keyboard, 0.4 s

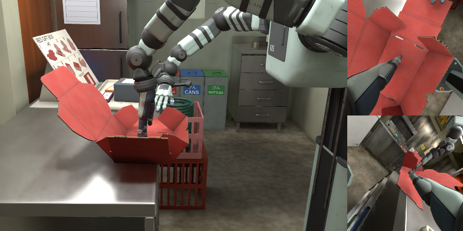R -24 392 1204, -5 96 -27, -16 -28 -95, 25, tips 46 87 62, 23 122 80, 4 129 86, -15 122 82. L -13 329 914, 75 63 -18, 62 -77 -15, 29, tips 47 -87 62, 23 -120 82, 3 -138 72, -15 -122 82. Base. Camera 1244, 1 31 95, 100 -2 0

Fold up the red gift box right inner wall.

R> d50 f12 w59 k7 e2 j1 x1 index -1 -1 0 L> x17 middle -1 5 5
